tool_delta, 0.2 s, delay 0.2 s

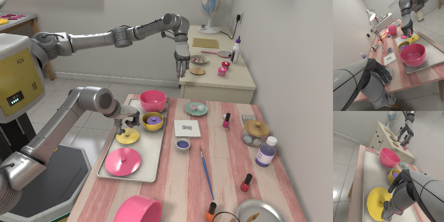R -139 561 621, 0 100 0, 68 -1 73, 13, tips 16 30 122, 18 71 123, 7 47 80, -11 44 71. L 78 475 968, -1 100 0, -18 0 98, 39, tips 14 -23 134, 26 -78 135, 7 -78 135, -11 -43 72. Base. Camera 608, 2 60 80, 100 -3 0

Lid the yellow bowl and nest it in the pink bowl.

R501498503501500500501t500501500i500500500m500500500r500499499 L500500500500500500501t500500500i500500500m500500500r500500500 B500500500
